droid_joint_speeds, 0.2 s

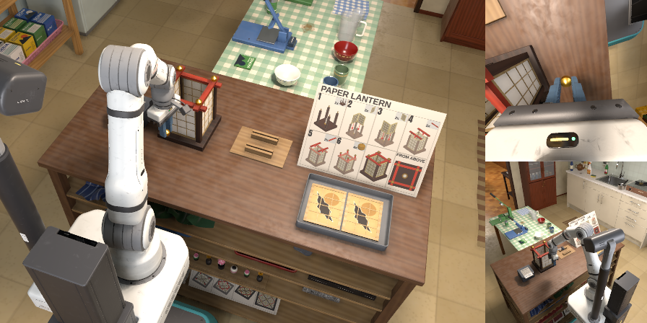R joints -12 16 121 0 43 -65, 474 92 167, 0 0 -100, -98 22 0, 21. Torso joints 490. Base. Camera -476 -407 1282, 63 16 -76, 31 -95 6

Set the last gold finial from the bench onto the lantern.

[-0.06, -0.01, -0.47, 0.00, 0.48, -1.90, 1.00, 0.000, 0.000, 0.000, 0.00]
